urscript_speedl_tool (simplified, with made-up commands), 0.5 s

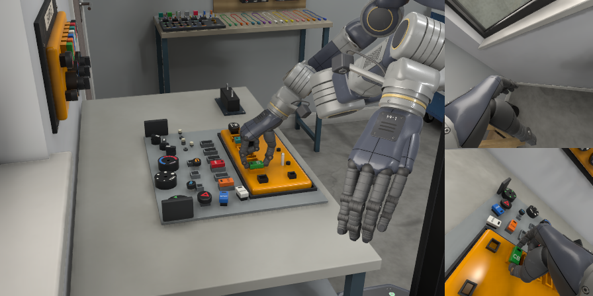R 79 619 1157, -1 100 0, -98 -1 -21, 22, tips 15 21 124, 15 71 125, 6 45 63, -10 43 56, -22 42 51. L 192 391 598, 0 100 0, 58 0 82, 96, tips 15 12 123, 21 -106 124, 4 -106 125, -13 -107 122, -28 -104 102. Base. Camera 673, 0 45 90, 100 1 0

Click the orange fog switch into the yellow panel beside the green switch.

right: speedl(in_tool([0.001, 0.004, -0.028, 0.00, 0.00, 0.00]), a=5)
right: rq_move(152)
right: set_thumb([0.000, -0.023, 0.000])
right: set_index([0.000, 0.023, 0.000])
right: set_middle([0.000, 0.001, 0.015])
right: set_ring([0.000, -0.004, 0.012])
right: set_little([0.001, -0.004, 0.013])
left: speedl(in_tool([0.000, 0.000, 0.000, 0.00, 0.00, 0.00]), a=5)
left: rq_move(0)
left: set_thumb([0.000, 0.000, 0.000])
left: set_index([0.000, 0.000, 0.000])
left: set_middle([0.000, 0.000, 0.000])
left: set_ring([0.000, 0.000, 0.000])
left: set_little([0.000, 0.000, 0.000])
set_base([0.000, 0.000, 0.000])
